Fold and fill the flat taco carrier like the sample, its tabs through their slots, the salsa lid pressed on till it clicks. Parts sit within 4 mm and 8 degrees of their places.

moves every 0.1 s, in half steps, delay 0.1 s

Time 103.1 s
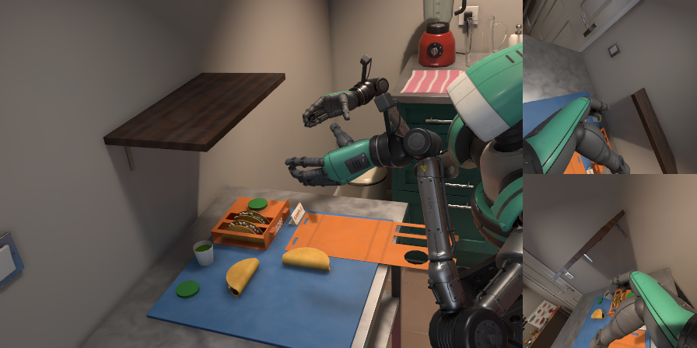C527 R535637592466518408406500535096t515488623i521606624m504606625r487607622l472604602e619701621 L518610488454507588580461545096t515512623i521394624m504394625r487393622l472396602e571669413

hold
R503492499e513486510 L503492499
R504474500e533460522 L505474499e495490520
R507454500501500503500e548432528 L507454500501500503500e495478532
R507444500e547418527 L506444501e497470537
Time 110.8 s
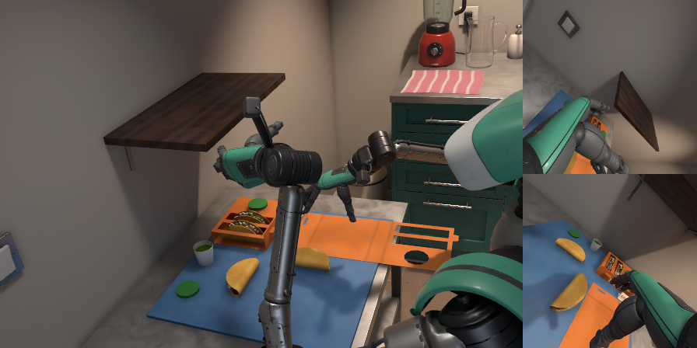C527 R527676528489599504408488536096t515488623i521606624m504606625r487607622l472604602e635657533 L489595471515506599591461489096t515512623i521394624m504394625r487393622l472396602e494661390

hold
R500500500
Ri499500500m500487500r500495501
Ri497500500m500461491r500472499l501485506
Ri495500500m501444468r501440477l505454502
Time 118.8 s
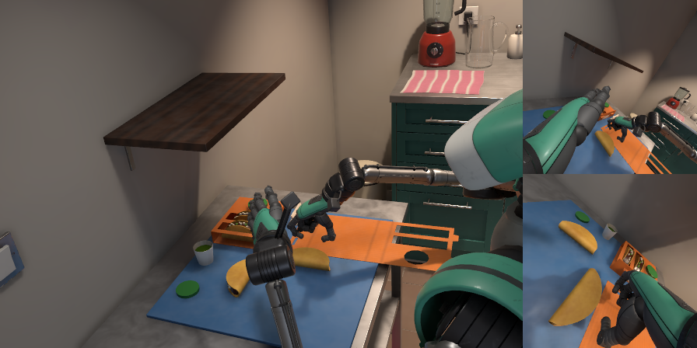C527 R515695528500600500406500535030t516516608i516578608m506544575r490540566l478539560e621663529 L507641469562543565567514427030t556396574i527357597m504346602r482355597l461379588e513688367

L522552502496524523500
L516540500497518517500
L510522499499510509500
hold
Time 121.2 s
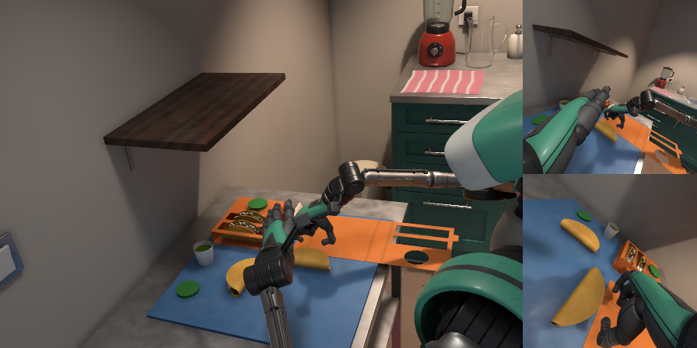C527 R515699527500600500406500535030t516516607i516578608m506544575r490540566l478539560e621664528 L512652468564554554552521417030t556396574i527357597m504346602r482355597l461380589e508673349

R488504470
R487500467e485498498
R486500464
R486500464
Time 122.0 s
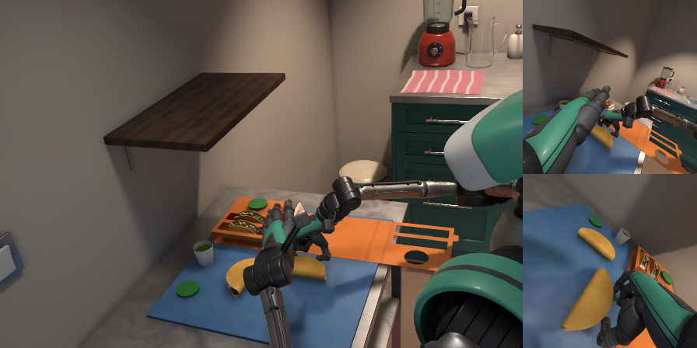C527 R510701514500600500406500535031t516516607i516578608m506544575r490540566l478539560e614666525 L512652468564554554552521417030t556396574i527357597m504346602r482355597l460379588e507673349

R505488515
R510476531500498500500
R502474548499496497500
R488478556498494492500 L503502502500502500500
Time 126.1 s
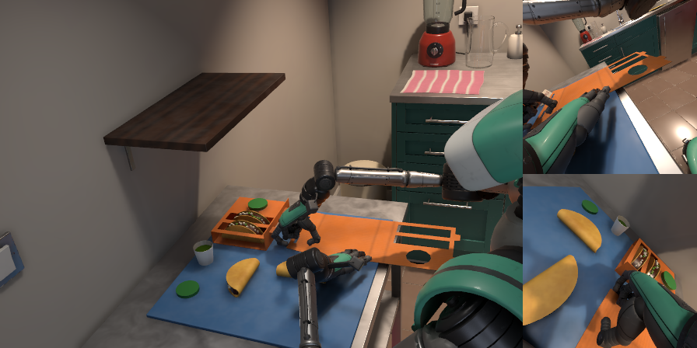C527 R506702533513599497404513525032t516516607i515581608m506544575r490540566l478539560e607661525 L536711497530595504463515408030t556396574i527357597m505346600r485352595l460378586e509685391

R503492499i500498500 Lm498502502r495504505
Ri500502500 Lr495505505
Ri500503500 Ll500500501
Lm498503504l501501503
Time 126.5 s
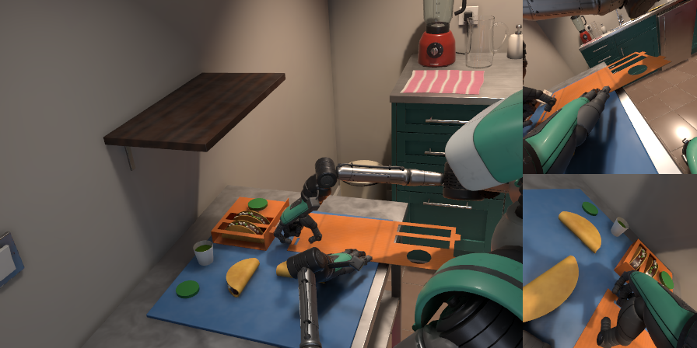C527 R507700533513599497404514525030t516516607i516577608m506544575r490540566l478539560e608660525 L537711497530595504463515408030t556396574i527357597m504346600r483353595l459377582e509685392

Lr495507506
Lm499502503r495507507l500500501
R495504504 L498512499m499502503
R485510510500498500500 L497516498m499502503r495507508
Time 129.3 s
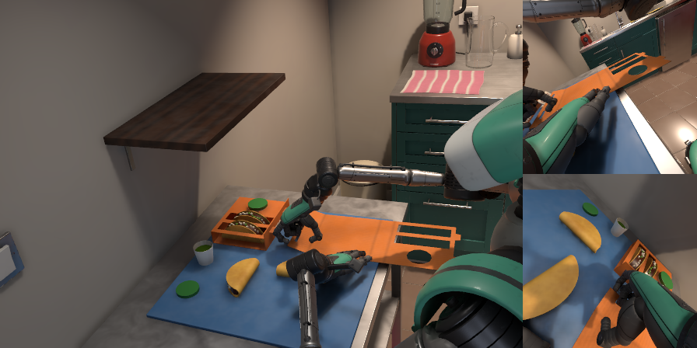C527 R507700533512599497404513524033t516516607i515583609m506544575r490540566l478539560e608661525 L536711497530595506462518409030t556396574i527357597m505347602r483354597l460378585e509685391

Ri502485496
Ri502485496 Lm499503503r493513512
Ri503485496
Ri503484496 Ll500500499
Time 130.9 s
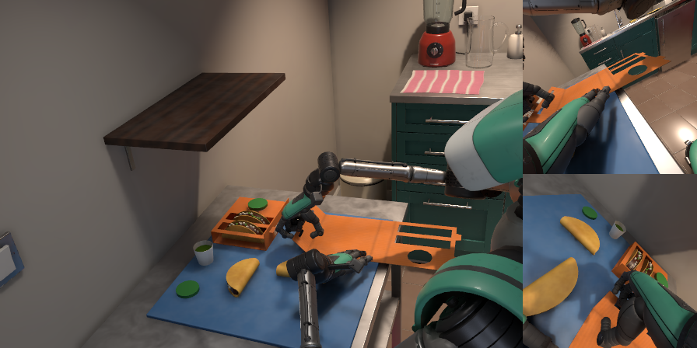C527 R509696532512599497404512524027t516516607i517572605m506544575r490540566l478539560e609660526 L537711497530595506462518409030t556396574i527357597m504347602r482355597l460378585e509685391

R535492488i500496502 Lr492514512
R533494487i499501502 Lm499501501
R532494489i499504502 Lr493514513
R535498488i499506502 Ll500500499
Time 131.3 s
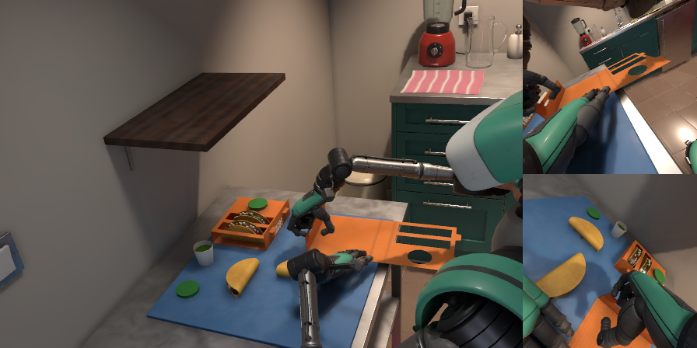C527 R517693529513599497404513524026t516516607i517569607m506544575r490540566l478539560e616660529 L537711497530595506462518409030t556396574i527357597m503347602r482355597l460378586e510685391

R534502490i499506501e536498510
R531502490i499505501 Lm500501501r493514512
R527498490i499504500
R526486492 L495514497
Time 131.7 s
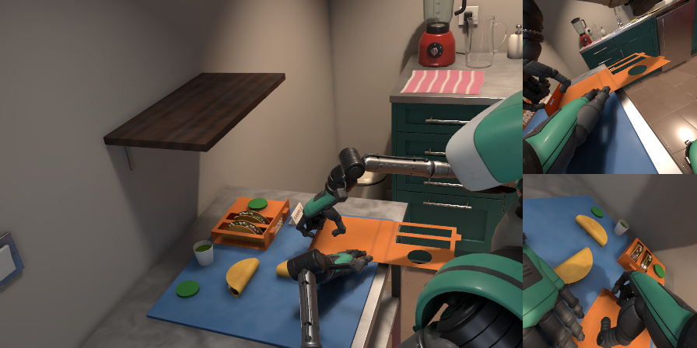C527 R523693527513599497404513524030t516516607i516577609m506544575r490540566l478539560e622660530 L537711497530595506462518409030t556396574i527357597m504347602r482355597l460378585e509685391

R527476493499498502500i500501499 L495512497r493515513l500500501
R550478494498496508500 L495510497
R576490494495494516500
R599498493495492520500 Lr493514512
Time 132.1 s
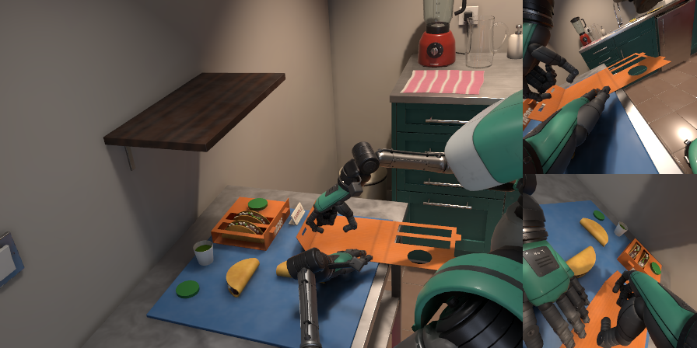C527 R533689526508600496403508521031t516516607i516579608m506544575r490540566l478539560e635659532 L537711497530595505462517409030t556396574i527357597m504347602r482356598l460377586e509685392

R610502490494490522500 Lm500500501
R614504488494490522500 Ll500500499
R614504488494490522500 Lm501500500r494513512
R614502488494488522500 Lm501499499
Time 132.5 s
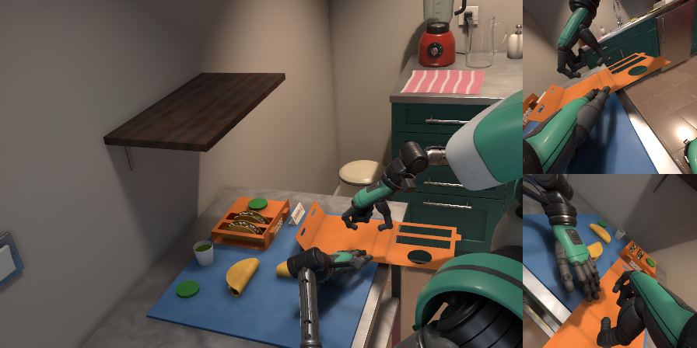C527 R555690523492599493401493515031t516516607i516579608m506544575r490540566l478539560e667650527 L537710497530595505462517409030t556396574i527357597m504347603r482356598l460378585e509685392

R614504488494488522500 Lm500499498
R605506487494490522500e597356418 Lm500500499
R598508491495492520500e574402414 Lm500499498r494513511l500500501
R593512492495492520500e571458412 Lm500499498
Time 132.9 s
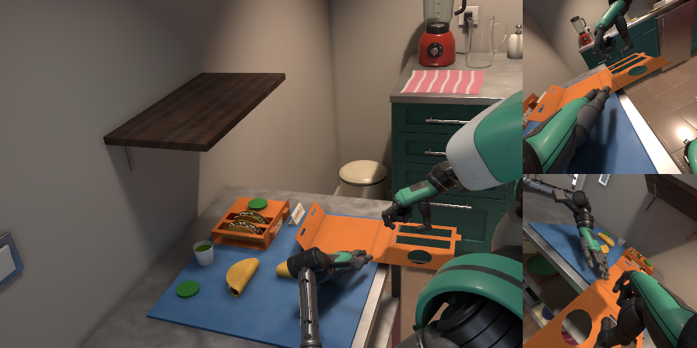C527 R574690520480597489402481508031t516516607i516579608m506544575r490540566l478539560e685627516 L537710497530595505462517409030t556396574i527357597m504347603r482356598l460377585e509685392

R596524487496494519500e569496406
R588528480494494518500
R573528478495494513500 Lr494512511
R547522483497494510500 Lm500498497l500500499
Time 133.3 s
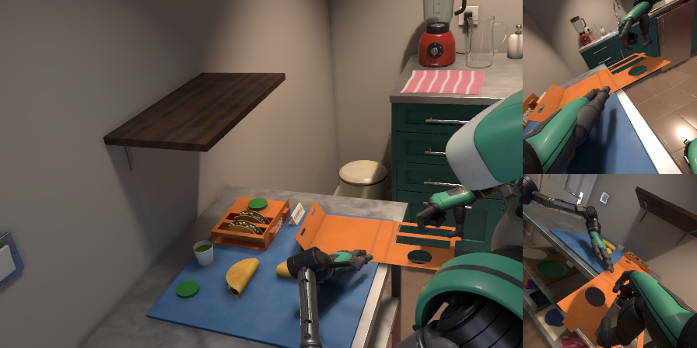C527 R592694517468593485405468505031t516516607i516579608m506544575r490540566l478539560e699623498 L537710497530595505462517409029t556396574i527357597m504348604r482356598l460378586e509685392

L495516497
Lm500498496r495512511
Lm499498496
Lm499498495r495512511
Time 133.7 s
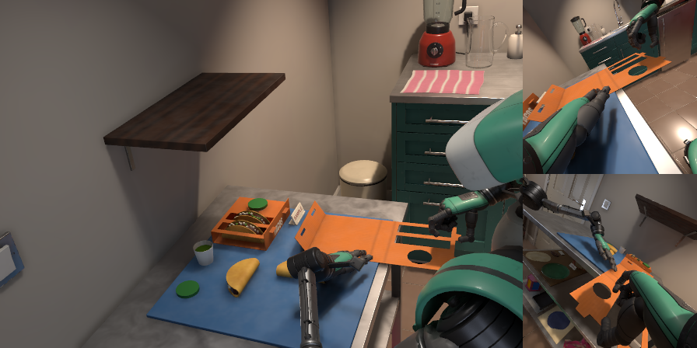C527 R596696515465592483406465504031t516516607i516579608m506544575r490540566l478539560e703626491 L537710497530595505462517409030t556396574i527357597m505347603r482356598l460378585e509685392

Lm499497494l500500501
hold
Lm500500501r494511511
Lm501502504
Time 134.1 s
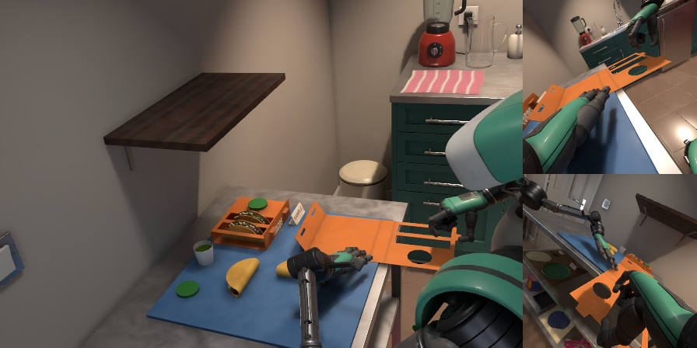C527 R596696516466592483406466504031t516516607i516579608m506544575r490540566l478539560e703626492 L537711497530595505462517409031t556396574i527357597m504344598r482355597l460377586e509685392

Lr494512511
Ll500500499
R498502503
hold
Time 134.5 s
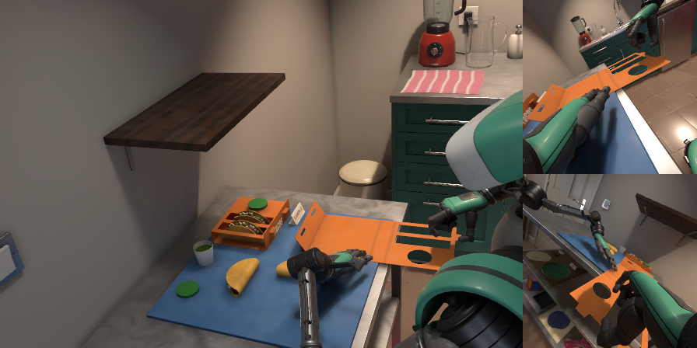C527 R596696516466592483406466504031t516516607i516579608m506544575r490540566l478539560e703626492 L537711497530595505462517409030t556396574i527357597m505347602r482355597l460378585e509685391

R499500502
hold
R498502499 L495512497l500500501
R497514494500502500500 L498498496
R494530487500504500500 L500482496
R496536486 L502478497r495511510
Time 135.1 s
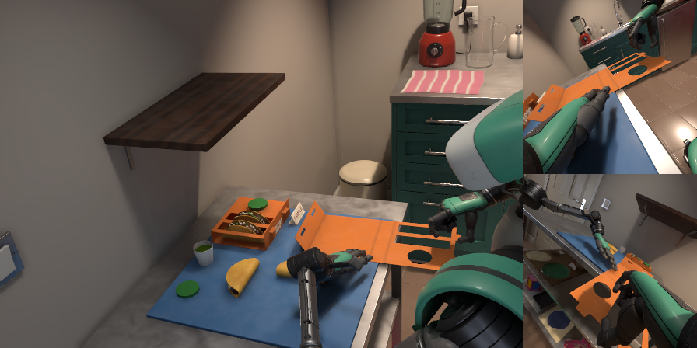C527 R596698515465592484406466504031t516516607i516579608m506544575r490540566l478539560e703626492 L537709497530595504462516409030t556396574i527357597m505347602r480357600l460377585e509684392

R497532489500502500500 L505484499
R500528496 L507496500496496500500r498505503l500500499
R501526498 L507508500r498503502
R500518500 L505520499r500501500
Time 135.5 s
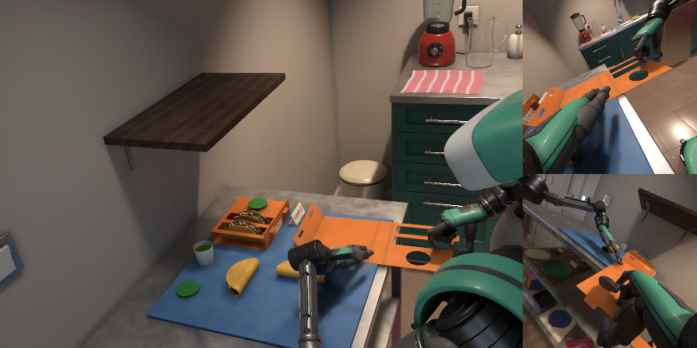C527 R595705513465592484406465506031t516516607i516579608m506544575r490540566l478539560e702629494 L538707497530595502464514408030t556396574i527357597m505347602r476364605l460378585e509684392

L504528498r501501501
L501526498496500500500r502500501
Lr504500502
Lr503502502l500500501
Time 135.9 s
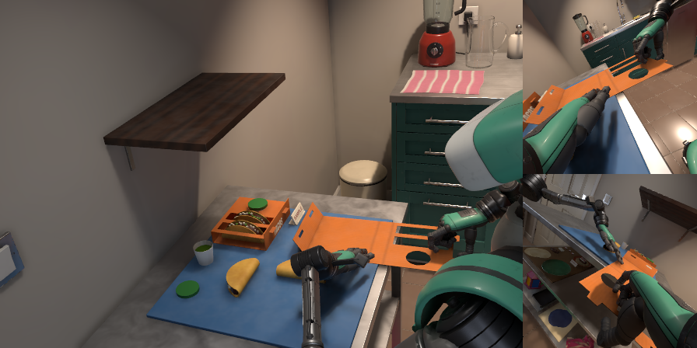C527 R595706513465592484406465506031t516516607i516579608m506544575r490540566l478539560e702629495 L538709496530595505465515408030t556396574i527357597m505347602r478358600l460378585e509685391

Lr503504504
L503508499r502504504
Lr502504505
hold
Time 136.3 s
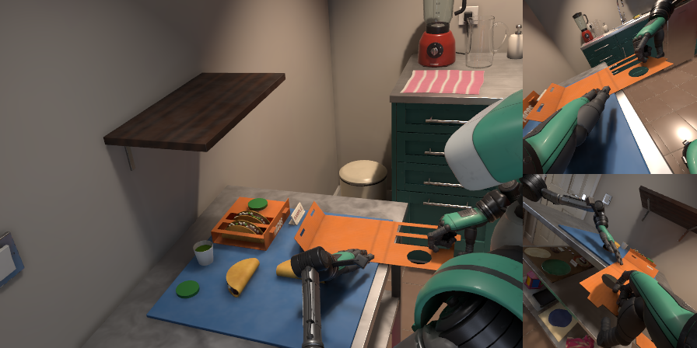C527 R595706513465592484406466506031t516516607i516579608m506544575r490540566l478539560e702629495 L538710497530595504465515407030t556396574i527357597m505347602r482355597l460377586e509685391

Lm499500500r502505506
Ll500500499
R502500501 Lr502506506
Lr502506506
Lr502506507
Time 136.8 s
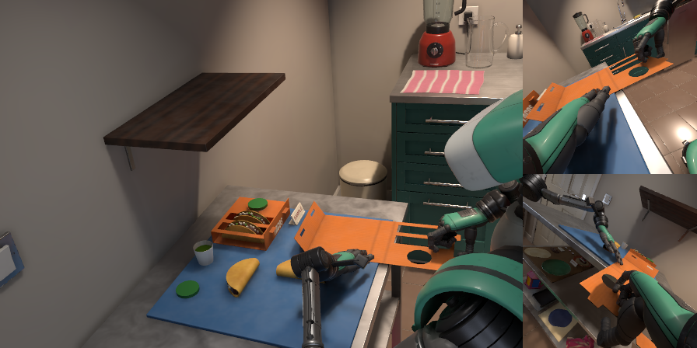C527 R595706513465592484406466506031t516516607i516579608m506544575r490540566l478539560e702629495 L538710497530595504465515407030t556396574i527357597m504346602r482354596l460378585e509685391

hold
hold
R492498505
R484498507
R482498508
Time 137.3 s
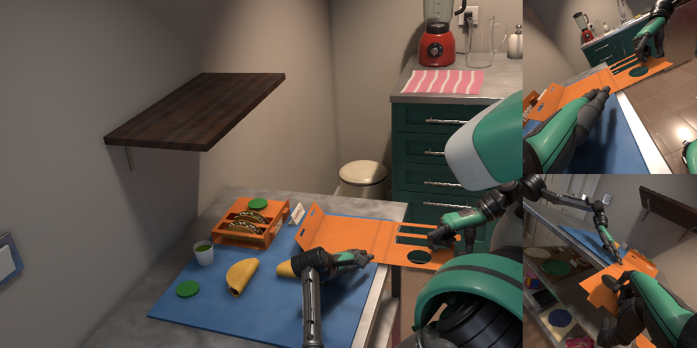C527 R594706514465592484406466506031t516516607i516579608m506544575r490540566l478539560e701629496 L538710497530595504466515407030t556396574i527357597m504346602r482354597l460377585e509685391

R483500506
R488500505
R495498501500498500500 Lr501506506
R499486502498496499500
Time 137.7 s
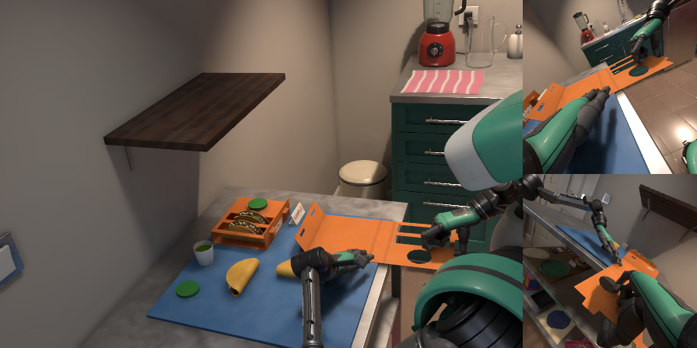C527 R592706514465592484406466505031t516516607i516579608m506544575r490540566l478539560e700630499 L538710497530595504466515407030t556396574i527357597m504346602r483355597l460377585e509685391

R499474502497494498500
R496466502495492497500 Lr501507507
R493462500495490497500
R489454503495488497500
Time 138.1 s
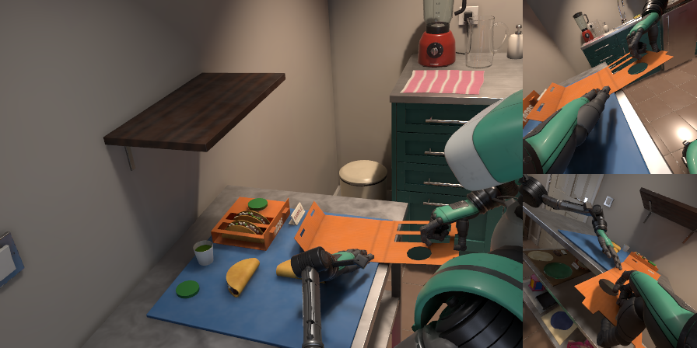C527 R591700514468592479405468501031t516515607i516579608m506544575r490540566l478539560e699628499 L538710497530595504465515407030t556396574i527357597m504346602r482355597l460377585e509685391

R486446504493488496500 Lr502507507
R481442505493488496500
R474438508494488494500 Lr502507508
R464432514496492495500 Lr502508508
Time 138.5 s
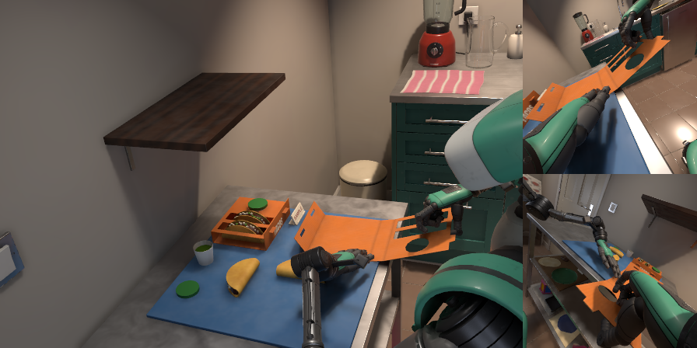C527 R588690515472592474405470495031t516515607i516579608m506544575r490540566l478539560e698627501 L538710497530595504465515407030t556396574i527357597m504346602r482355597l460377585e509685391

R454428519499498495500 Lr502507508
R443426522500500493500
R437428524500500493500
R427434529501504494500
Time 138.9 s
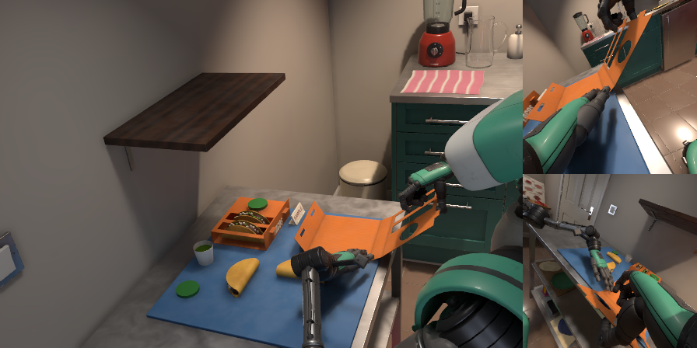C527 R577674519478594473403476493031t516515607i516579608m506544575r490540566l478539560e690629511 L538710497530595504465515407030t556396574i527357597m504346602r482355597l460377585e509685391

R420440534503506495500
R413448537505510496500t500500499
R410456538506512494500
R407470540507516488500
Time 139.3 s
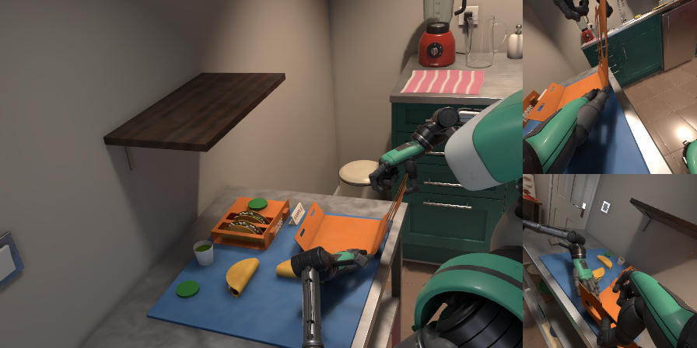C527 R563664525481595476402479497031t516515607i516579608m506544575r490540566l478539560e679634522 L538710497530595504465515407030t556396574i527357597m504346602r483355597l460377585e509685391

R403482543510520483500e383520557
R400498543511522481500
R402510544513524482500 Lr501508508
R406528545513526482500
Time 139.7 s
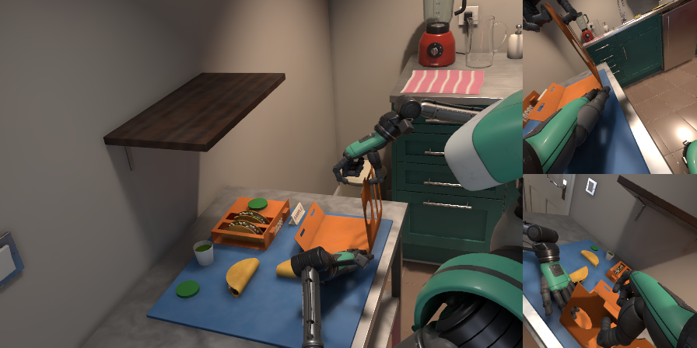C527 R543661533489598484401491509031t516516607i516579608m506544575r490540566l478539560e657639533 L538710497530595504466515407030t556396574i527357597m504346602r483355597l460377585e509685391

R412540543514526480500
R421554539518524478500
R429564535522522478500e406496498
R441570530524520479500
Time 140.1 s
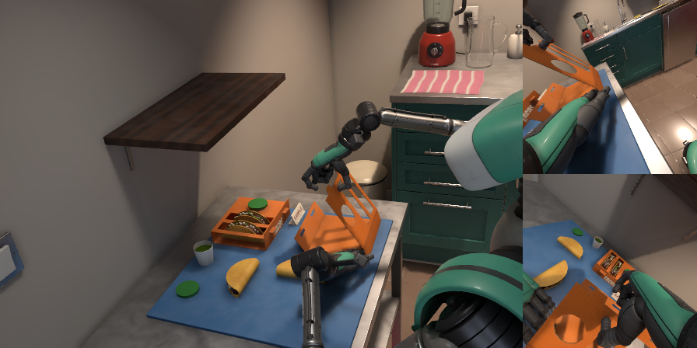C527 R526670541501600495403503526030t516516607i516579608m506544575r490540566l478539560e634640536 L538710497530595504466515407030t556396574i525357597m504346602r483355597l460377585e509685391

R453570525524516479500 Li502499499
R466570519521508480500t499499500 Li503499499
R476568514520502482500
R485562510515498483500 Li503500500r499508508
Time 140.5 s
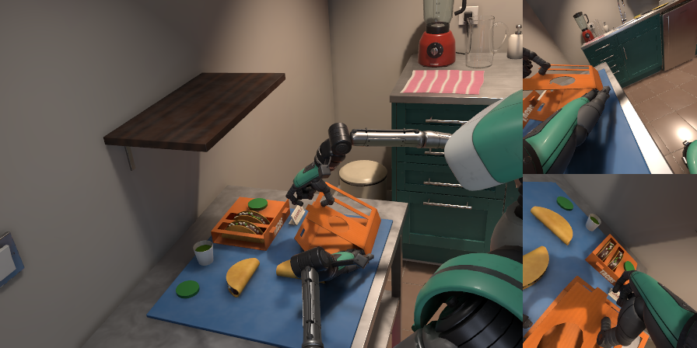C527 R517683546515598509407512535031t516515607i516579608m506544575r490540566l478539560e618641533 L538710497530595504466515407030t556396574i526356597m504346602r483355597l460377585e509685391

R490556506509498480500 Li503500500
R494550503504498477500
R497544501502498478500
R505528499503498495500t501500500
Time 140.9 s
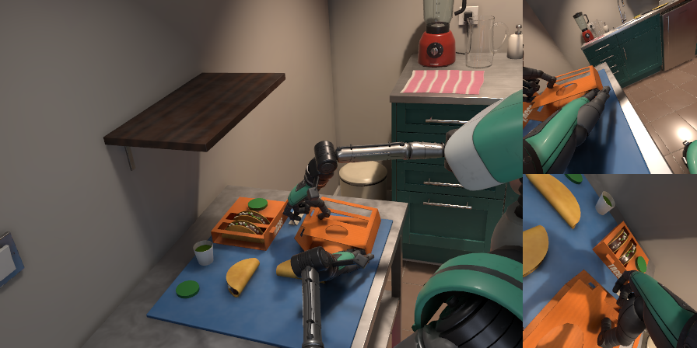C527 R515694547529594515409523535031t515515607i516579608m506544575r490540566l478539560e609643530 L538710497530595504466515407030t556396574i527356597m504346602r483355597l460377585e509685391

R514512496509498512500e536502514
R514500499507500516500
R507498500
Lr500507508
